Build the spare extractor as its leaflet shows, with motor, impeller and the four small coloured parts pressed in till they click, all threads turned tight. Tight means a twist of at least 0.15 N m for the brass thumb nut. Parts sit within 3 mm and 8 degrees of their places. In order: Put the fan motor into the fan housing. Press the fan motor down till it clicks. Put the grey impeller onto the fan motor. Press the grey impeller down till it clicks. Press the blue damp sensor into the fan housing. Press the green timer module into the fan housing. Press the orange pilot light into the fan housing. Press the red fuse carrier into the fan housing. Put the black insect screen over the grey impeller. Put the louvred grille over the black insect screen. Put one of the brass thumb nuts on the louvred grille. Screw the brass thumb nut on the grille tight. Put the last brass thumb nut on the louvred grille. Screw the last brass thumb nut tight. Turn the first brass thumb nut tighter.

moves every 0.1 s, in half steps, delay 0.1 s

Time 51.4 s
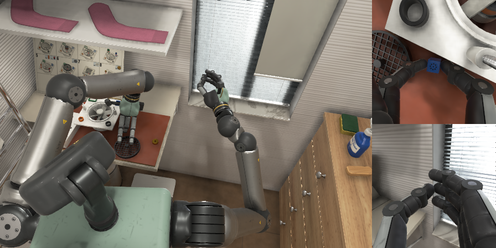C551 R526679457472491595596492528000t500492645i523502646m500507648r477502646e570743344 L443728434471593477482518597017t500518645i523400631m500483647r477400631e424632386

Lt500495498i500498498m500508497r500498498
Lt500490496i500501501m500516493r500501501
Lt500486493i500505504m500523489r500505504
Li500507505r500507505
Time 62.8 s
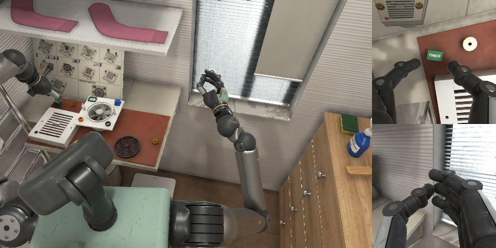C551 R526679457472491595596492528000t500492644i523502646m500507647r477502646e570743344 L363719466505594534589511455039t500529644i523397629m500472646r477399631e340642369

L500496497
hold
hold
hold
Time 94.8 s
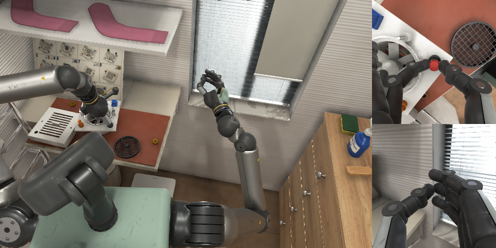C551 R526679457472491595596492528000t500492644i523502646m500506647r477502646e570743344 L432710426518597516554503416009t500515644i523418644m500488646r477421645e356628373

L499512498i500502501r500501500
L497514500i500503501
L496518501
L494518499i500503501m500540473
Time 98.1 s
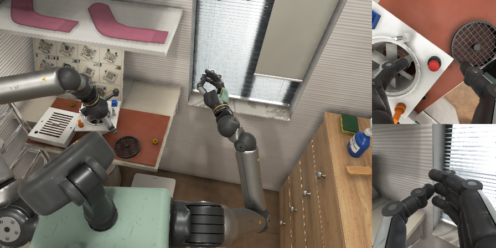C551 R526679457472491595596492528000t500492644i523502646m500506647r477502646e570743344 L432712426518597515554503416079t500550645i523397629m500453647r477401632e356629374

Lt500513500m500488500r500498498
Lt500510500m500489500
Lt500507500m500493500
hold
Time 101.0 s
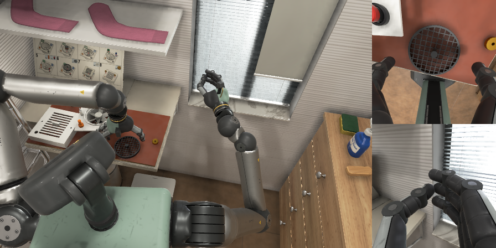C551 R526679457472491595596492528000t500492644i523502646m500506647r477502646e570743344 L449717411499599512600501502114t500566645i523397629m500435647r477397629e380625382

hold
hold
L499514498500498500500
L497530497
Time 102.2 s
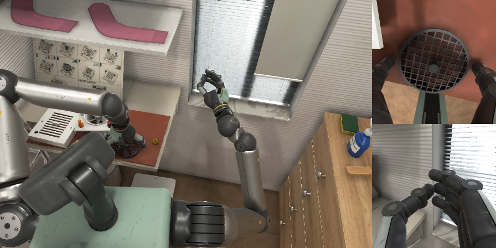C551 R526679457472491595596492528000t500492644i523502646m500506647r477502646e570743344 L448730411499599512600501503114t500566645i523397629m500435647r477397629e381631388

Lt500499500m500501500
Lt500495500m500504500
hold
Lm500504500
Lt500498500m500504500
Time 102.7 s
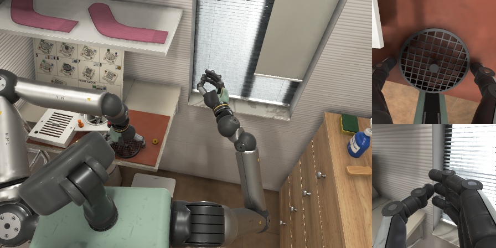C551 R526679457472491595596492528000t500492644i523502646m500506647r477502646e570743344 L448730411499599512600501503107t500563645i523397629m500438647r477397629e381631388

Lt500498500m500504500
Lm500504500
Lt500497500m500499500
Lt500499500m500504500r500501501
Lt500494501i500503503m500512501r500505504
Lt500491501i500507506m500520501r500506505
Lt500489501i500508506r500506505
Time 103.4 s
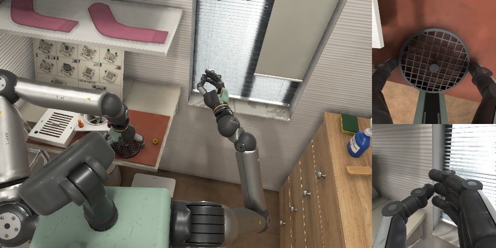C551 R526679457472491595596492528000t500492644i523502646m500506647r477502646e570743344 L448730411499599512600501503101t500561645i523398629m500442647r477398630e381631388

L499496498t500487501i500507506m500518501r500506505
L496480495i500506505r500506505e498486488
L491462489t500487501i500507504r500507505
L484446477500504500500m500519500r500507504
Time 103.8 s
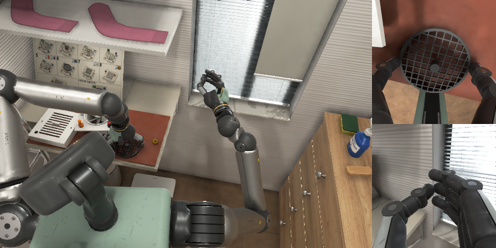C551 R526679457472491595596492528000t500492644i523502646m500506647r477502646e570743344 L448728411499599512600501503098t500560645i523406636m500444647r477405636e381630386

L478436469500506500500i500503502r500507504
L477438472500504500500r500507504
L476448480500504500500r500507504
L477454493500504500500i500497498r500507504e480472462
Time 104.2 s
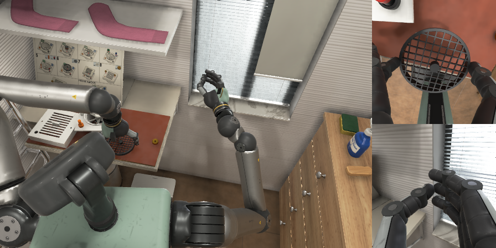C551 R526679457472491595596492528000t500492644i523502646m500506647r477502646e570743344 L444716405499599512600501500098t500560645i523414642m500444647r477414641e375624379

L474458503498504501500e485466456
L472462513498504501500e485476466
L466464525500506500500e482488478
L460466543500506500500
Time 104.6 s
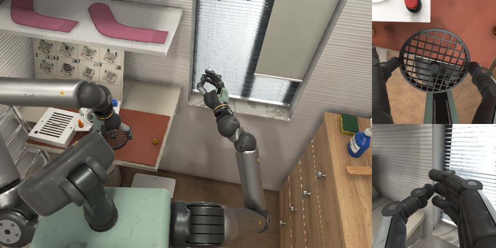C551 R526679457472491595596492528000t500492644i523502646m500506647r477502646e571743344 L439706406499599512600501497098t500559645i523414642m500444647r477420645e370618371

L453468556500506500500
L450470566500508500500
L452474567500508500500
L456478564501508502500
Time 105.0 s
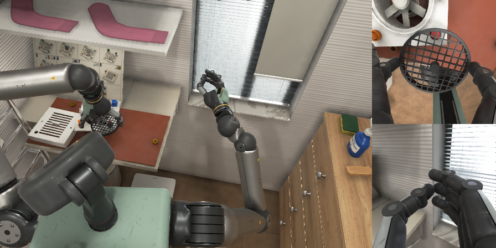C551 R526679457472491595596492528000t500492644i523502646m500506647r477502646e570743344 L430700418501599512600500492098t500560645i523414642m500444647r477420645e367618369

L463486556501506502500
L471494547501504502500
L475504539500504500500
L478514530
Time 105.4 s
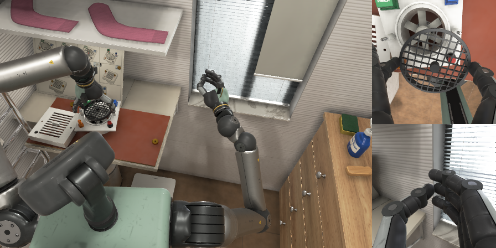C551 R526679457472491595596492528000t500492644i523502646m500506647r477502646e570743344 L422697432501599512599501487098t500560645i523414642m500444647r477420645e368618370

L480522526503502500500
L485532520503504500500e499512511
L488540514
L492544506500502500500
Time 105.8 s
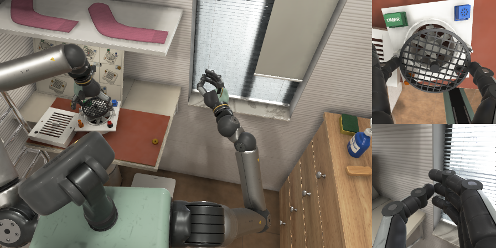C551 R526679457472491595596492528000t500492644i523502646m500506647r477502646e570743344 L418702438501599512599501484098t500560645i523414642m500444647r477420645e367621373

L497540503500502500500e489526522
L499524498
hold
hold
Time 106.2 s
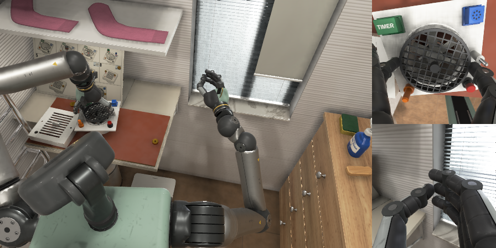C551 R526679457472491595596492528000t500492644i523502646m500506647r477502646e570743344 L417710439501599512598501483098t500560645i523414642m500444647r477420645e366625376

hold
hold
L499502498
L498506501501500502500
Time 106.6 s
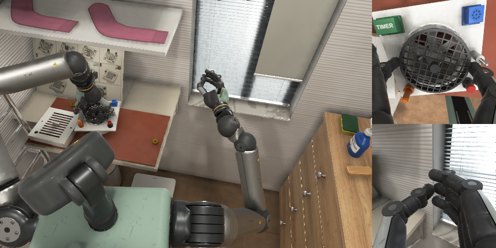C551 R526679457472491595596492528000t500492644i523502646m500506647r477502646e570743344 L417710439501599512598501483098t500560645i523414642m500444647r477420645e366625376

L498508501
L500508500501500502500
L499508498
L499506498
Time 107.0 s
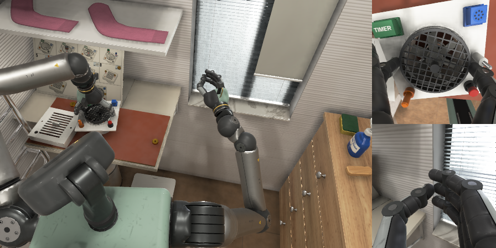C551 R526679457472491595596492528000t500492644i523502646m500506647r477502646e570743344 L417712440500599513598502482098t500560645i523414642m500444647r477420645e366626377

L499504498
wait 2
L499500498t500491501i500498499m500514501
Lt500497501i500499500m500505501
Lt500501500m500499500
hold
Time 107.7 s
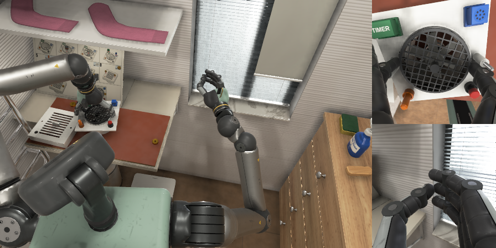C551 R526679457472491595596492528000t500492644i523502646m500506647r477502646e570743344 L417713440500599513598502482100t500561645i523413642m500443647r477420645e366626377

Lt500501500m500499500
Lt500501500
Lt500504501i500498499m500497500r500498499
Lt500505501m500496500
Lt500506501
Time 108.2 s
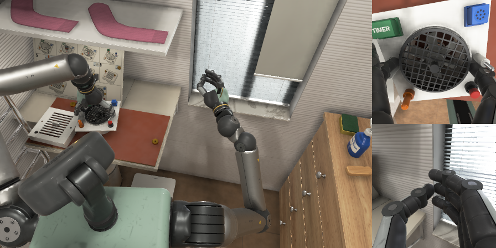C551 R526679457472491595596492528000t500492644i523502646m500506647r477502646e570743344 L417713440500599513598502482103t500562645i523414642m500441647r477420645e366626377

Lm500498500
Lt500503500
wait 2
L499496498t500500499
Lt500499500
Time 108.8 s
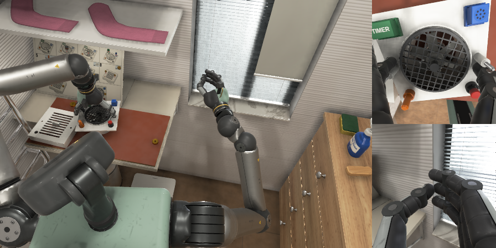C551 R526679457472491595596492528000t500492644i523502646m500506647r477502646e570743344 L417713440500599513598502482113t500568646i523412641m500438647r477419644e366626377

L500490497
L500482497t500498500
L499472498
L499468498
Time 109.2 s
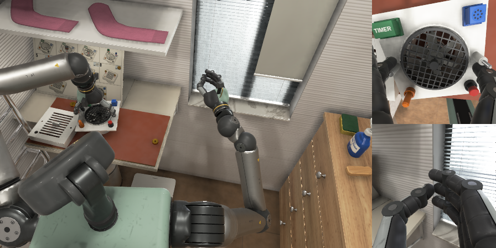C551 R526679457472491595596492528000t500492644i523502646m500506647r477502646e570743344 L417711440500599513598502483112t500567645i523412641m500438647r477419644e366625377

L500480497t500499500
L499492496t500501500i500496497m500499500r500494497
Li500492494m500497500r500487492
Li500489492r500487492
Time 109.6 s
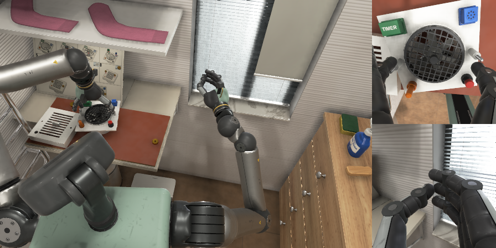C551 R526679457472491595596492528000t500492644i523502646m500506647r477502646e570743344 L417707440500599513598502482110t500566646i523412641m500438647r477418643e367623375

L499496498t500502500i500488490m500502500r500484488
L497480497t500498500m500507500
L495460497t500494500m500510500
L492452496t500490499m500511500
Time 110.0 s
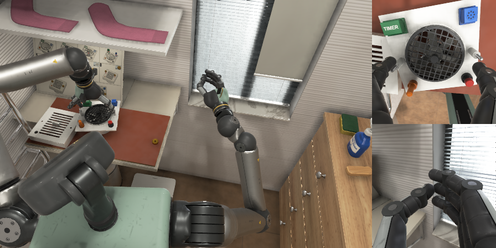C551 R526679457472491595596492528000t500492644i523502646m500506647r477502646e570743344 L417705440500599513598502483112t500568646i523401633m500438647r477401632e367623375

L486454496498502501500t500490499m500511500
L481464495t500492499m500512500
L477474493t500493500m500512500
L469484494499502498500t500493500i500495496m500512500
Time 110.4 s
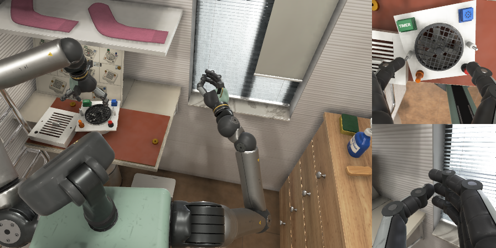C551 R526679457472491595596492528000t500492644i523502646m500506647r477502646e570743344 L414695439499599512598503482086t500556645i523402633m500453647r477398629e367619371

L462492492t500492500m500512500
L457502491t500491500m500512500
L453512489t500490500m500505500
L448522490500502500500t500490500m500505500
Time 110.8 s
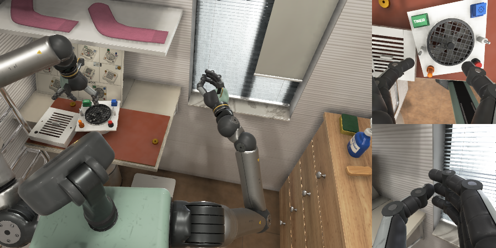C551 R526679457472491595596492528000t500492644i523502646m500506647r477502646e570743344 L407694438500599512598502481067t500550645i523399631m500465647r477398629e363619368

L444528488499504498500t500491500
L433540487t500491500e455522482
L422550486500502500500t500490500
L421550484500504500500t500498499m500505499
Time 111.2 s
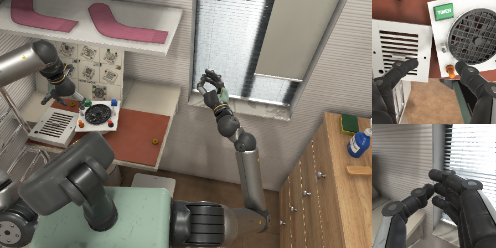C551 R526679457472491595596492528000t500492644i523502646m500506647r477502646e570743344 L394701436501599511598501479053t500540645i523398630m500470647r477398629e353623365

L423548485499504498500t500495499i500501501m500510498r500504503
L436540487t500498500i500499499m500499500r500499500
L454530491t500499500m500499500
L477514493t500497500m500495501
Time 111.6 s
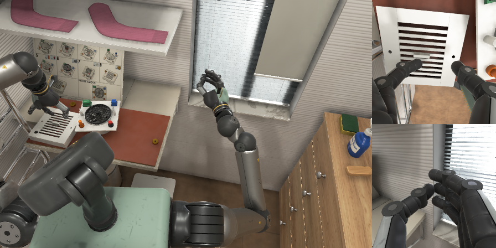C551 R526679457472491595596491528000t500492644i523502646m500506647r477502646e571743344 L378711434503599510597500477041t500534645i523399631m500476646r477400631e342631360

Li500498498
hold
hold
hold
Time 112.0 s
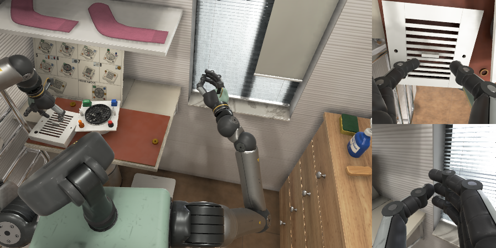C551 R526679457472491595596492528000t500492644i523502646m500506647r477502646e571743344 L375713433502599510597500477043t500532645i523399631m500471646r477398629e340632359

hold
L494518499500502500500
L488536502
L490542503
L496534501500500500500
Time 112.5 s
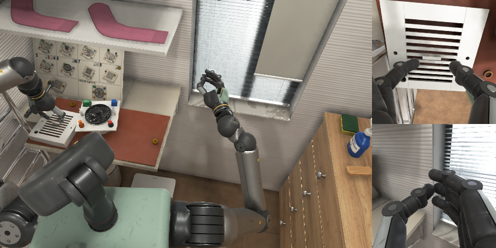C551 R526679457472491595596492528000t500492644i523502646m500506647r477502646e571743344 L374717433502599510597500476043t500532645i523399631m500471647r477398629e339634360

L500520497
hold
hold
hold
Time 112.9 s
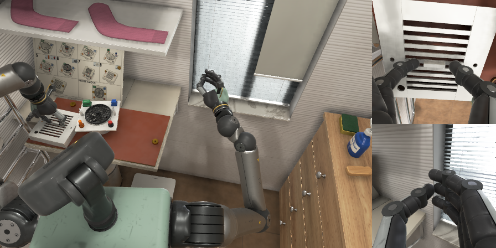C551 R526679457472491595596492528000t500492644i523502646m500506647r477502646e571743344 L373722434502599510597500476043t500531645i523399631m500471647r477398629e338636361

hold
hold
hold
L502498499
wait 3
Lt500497500i500498498m500503500
Lt500496500m500505500
Lt500496500
Lt500496500i500498498m500505500
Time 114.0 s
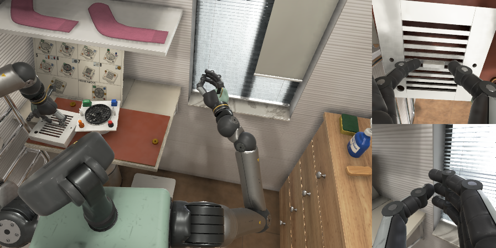C551 R526679457472491595596492528000t500492644i523502646m500506647r477502646e571743344 L374722434502599510597500476038t500529645i523399631m500474647r477398629e338636361

Lt500496500m500505500
Lt500496500m500505500
Lt500496500m500499500
Lt500499500m500499500
Lt500497499i500498498m500507498r500501501
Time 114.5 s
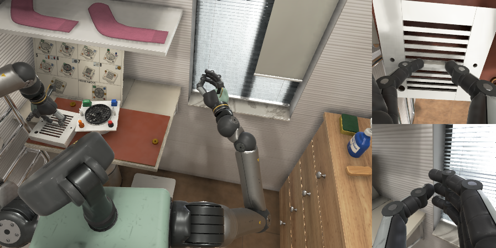C551 R526679457472491595596492528000t500492644i523502646m500506647r477502646e571743344 L374722434502599510597500476031t500525645i523400632m500476647r477398629e338636361

Lt500494498i500501501m500514496r500505504
Lt500490497i500504504m500518494r500506505
Li500507505r500506505
L499492496t500490497i500507505r500506505
L497482490i500507505r500506505e502488493
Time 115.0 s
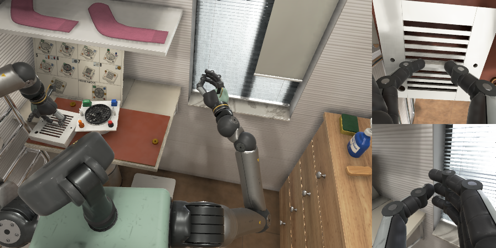C551 R526679457472491595596492528000t500492644i523502646m500506647r477502646e571743344 L374722434502599510597500476027t500524644i523404635m500480646r477403633e338636361

L492474478500498500500i500507504r500507505
L488470466500496500500i500507504r500507504
L487464464500494500500i500506503r500507504
L489452470500494500500i500507503r500507504
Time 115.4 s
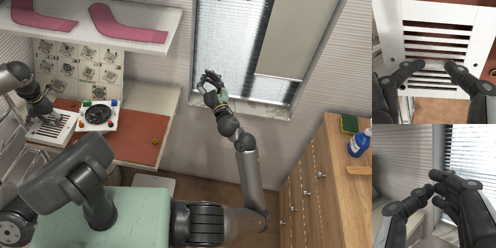C551 R526679457472491595596492528000t500492644i523502646m500506647r477502646e570743344 L372718430502599510597500477027t500524644i523413641m500480646r477410639e336635357

L494440479500494500500t500489497i500506503m500515495r500507504
L498434488498494501500i500506503r500506503
L503436495498494501500
L509446498500494500500t500490497r500503501
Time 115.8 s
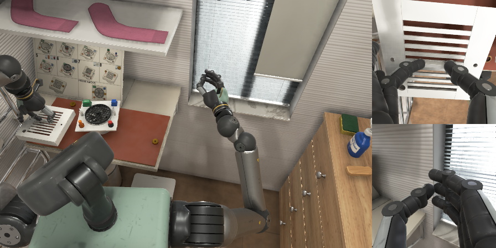C551 R526679457472491595596491528000t500492644i523502646m500506647r477502646e570743344 L370706426502599510598500482027t500524644i523420644m500479646r477418644e336631352

L515454503500494500500r500503501e527472504
L525460506500494500500e533470509
L538466508500492500500
L546472512500492500500
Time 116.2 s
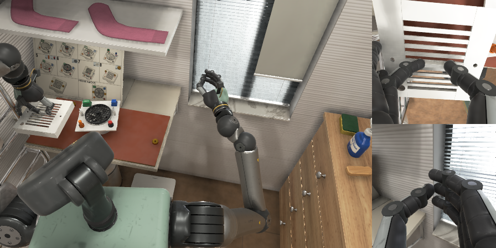C551 R526679457472491595596492528000t500492644i523502646m500506647r477502646e570743344 L373696426501599510599500486027t500524644i523422645m500479646r477422645e341625352

L553478514500492500500e544474523
L561482518500492500500e553468521
L570486520500490500500e555472527
L576490521500490500500e553482537
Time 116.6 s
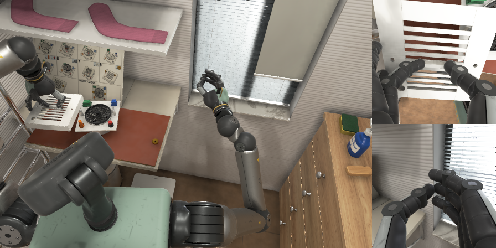C551 R526679457472491595596492528000t500492644i523502646m500506647r477502646e571743344 L385691430500600510600501493027t500524644i523422645m500479646r477422645e350619356

L582494522502490499500e555488540
L580496523502490499500
L580498523502492499500
L577502522502492499500
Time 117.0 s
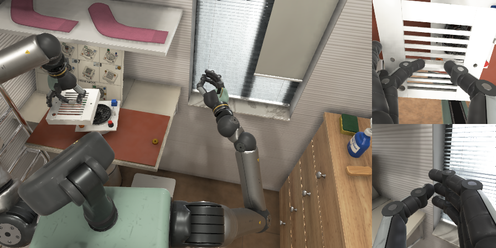C551 R526679457472491595596492528000t500492644i523502646m500506647r477502646e570743344 L402690435499600510600501501027t500524644i523422645m500479646r477422645e362616364

L563510518500494500500
L547514514500496500500
L528512509
L508506501
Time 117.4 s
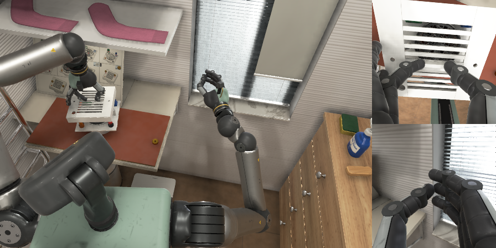C551 R526679457472491595596492528000t500492644i523502646m500506647r477502646e570743344 L416692439498600510600501505027t500524644i523422645m500479646r477422645e373617371

L500500497
hold
hold
hold
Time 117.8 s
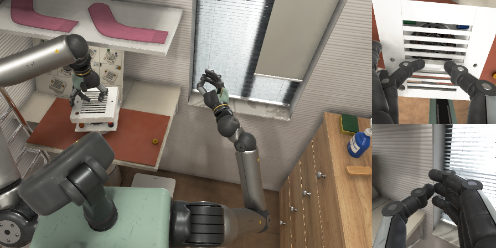C551 R526679457472491595596492528000t500492644i523502646m500506647r477502646e571743344 L418693440499599510600501506027t500524644i523422645m500479646r477422645e373617372

hold
L496498498
hold
hold
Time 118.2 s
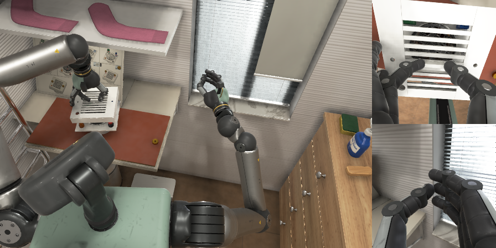C551 R526679457472491595596492528000t500492644i523502646m500506647r477502646e571743344 L418693440499599510600501505027t500524644i523422645m500479646r477422645e373617372

hold
L497500497
L497504497
L497508497
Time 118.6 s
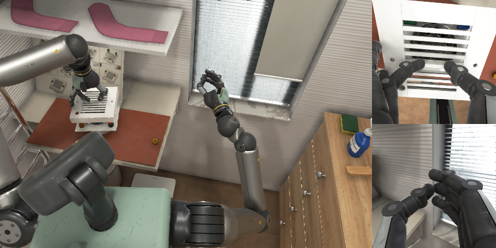C551 R526679457472491595596492528000t500492644i523502646m500506647r477502646e571743344 L418694440499599510600501505027t500524644i523422645m500479646r477422645e373617372

L499510498
L499510498
L497508497
L497508497
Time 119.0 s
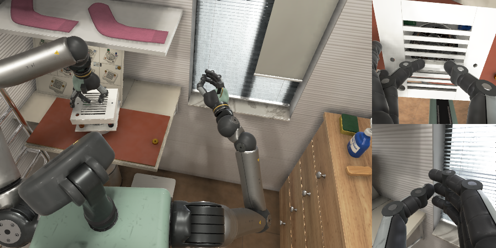C551 R526679457472491595596492528000t500492644i523502646m500506647r477502646e571743344 L418696440499599510600501505027t500524644i523422645m500479646r477422645e372618373

L497508497
L499510498
L499510498
L497508497
